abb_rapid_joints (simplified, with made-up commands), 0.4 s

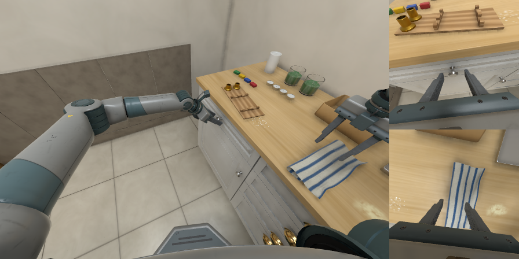R joints 122 95 -106 133 -81 103 -71, 349 -490 213, 0 0 -100, -94 -34 0, 68. L joints 77 11 -95 81 78 -36 0, 681 -187 52, 22 -67 -71, -95 -32 0, 65. Torso joints 646. Base. Head -6 49. Camera 132 -11 608, 65 -6 -75, -10 -99 0
T_ROB_R: MoveAbsJ [121.6,94.7,-105.7,132.7,-81.4,103.1,-70.8], v10, fine, tool0;
T_ROB_R: g_MoveTo 67.9;
T_ROB_L: MoveAbsJ [76.5,11.3,-94.8,81.1,78.0,-35.6,-0.1], v10, fine, tool0;
T_ROB_L: g_MoveTo 65.2;
Set_torso [646.4];
Set_base [0.0,0.0,0.0];
Set_head [-5.8,48.7];

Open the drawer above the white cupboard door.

T_ROB_R: MoveAbsJ [121.6,94.7,-105.6,132.8,-81.3,103.1,-70.7], v10, fine, tool0;
T_ROB_L: MoveAbsJ [74.9,8.6,-94.9,77.0,78.1,-34.7,-1.9], v80, fine, tool0;
